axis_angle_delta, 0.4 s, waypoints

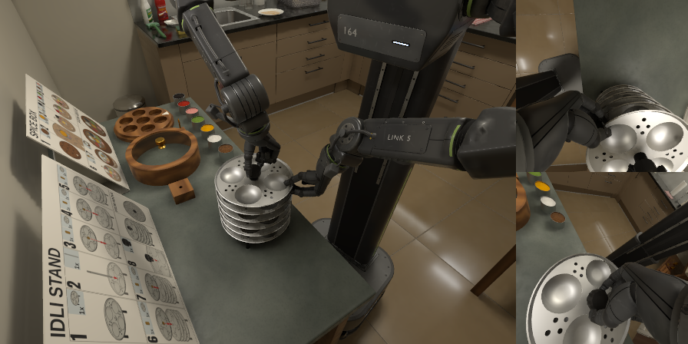R 413 -82 188, 32 7 -95, -93 -19 -33, 18, tips 11 18 104, 13 60 105, 5 37 57, -8 34 51, -18 33 47. L 368 -11 156, 43 -82 -37, 23 -30 93, 0, tips 13 -32 103, 20 -41 103, 5 -43 104, -8 -32 49, -18 -35 43. Base. Camera 746 297 632, -50 -55 -67, -72 69 -2

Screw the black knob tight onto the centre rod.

right position: 0.0 0.1 0.0; rotation: 0.00 0.00 -1.00 60.5; gripper: 0.3; thumb: 0.3 1.4 -0.3; index: 0.2 -1.5 -0.4; middle: 0.0 0.0 -0.3; ring: 0.0 0.0 -0.2; little: 0.0 0.1 -0.3
left position: 0.0 0.0 0.0; rotation: 0.45 -0.47 0.76 0.6; thumb: 0.2 -2.6 -1.4; index: -0.3 0.9 -0.5; middle: -0.1 1.1 -0.8; ring: 0.0 -0.1 0.0; little: 0.0 0.1 0.0
base: 0.1 0.1 0.0
